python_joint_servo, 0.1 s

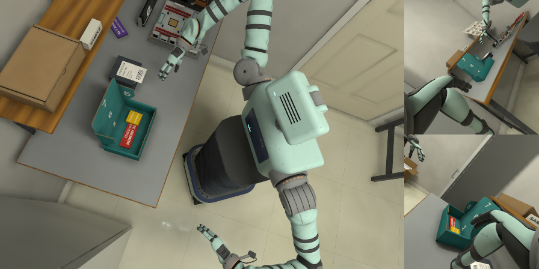R joints 53 135 -79 136 24 26 57, 343 -354 1003, 27 28 -92, 78 50 38, 76, tips 12 -5 105, 17 83 105, 3 83 105. L joints -13 55 26 128 131 -75 -30, 344 300 954, 26 -36 -89, -40 80 -44, 81, tips 13 11 103, 18 -89 104, 4 -89 106. Torso joints 226. Base. Camera 526 169 1961, -25 -24 -94, -95 25 19
right.servo_j([0.919, 2.355, -1.372, 2.371, 0.415, 0.455, 0.988])
right.gripper.move(0.076)
right.move_thumb(0.012, -0.005, 0.105)
right.move_index(0.017, 0.083, 0.105)
right.move_middle(0.003, 0.083, 0.105)
left.servo_j([-0.224, 0.960, 0.460, 2.226, 2.278, -1.308, -0.532])
left.gripper.move(0.081)
left.move_thumb(0.013, 0.011, 0.103)
left.move_index(0.018, -0.089, 0.104)
left.move_middle(0.004, -0.089, 0.106)
torso.move(0.226)
base.move(0.000, 0.000, 0.000)

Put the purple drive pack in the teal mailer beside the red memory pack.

right.servo_j([0.939, 2.303, -1.562, 2.286, 0.284, 0.697, 0.728])
right.move_index(0.017, 0.084, 0.105)
right.move_middle(0.004, 0.084, 0.105)
left.servo_j([-0.224, 0.961, 0.460, 2.227, 2.277, -1.307, -0.531])
left.move_thumb(0.012, 0.010, 0.103)
left.move_index(0.018, -0.089, 0.105)
